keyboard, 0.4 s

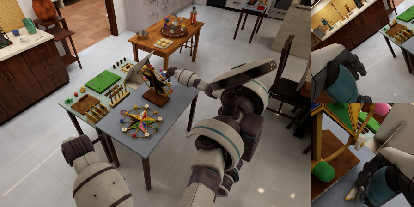R 22 1259 1470, -4 100 1, -94 -4 34, 10, tips 21 43 153, 34 73 155, 9 74 154. L -346 752 409, -3 100 2, 79 4 -62, 50, tips 21 -23 153, 34 -93 155, 9 -93 155. Base. Camera 2085, -1 71 70, 100 2 0

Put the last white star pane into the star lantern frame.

R> x10 thumb 0 3 -1 index -1 -3 0 middle 0 -1 -1
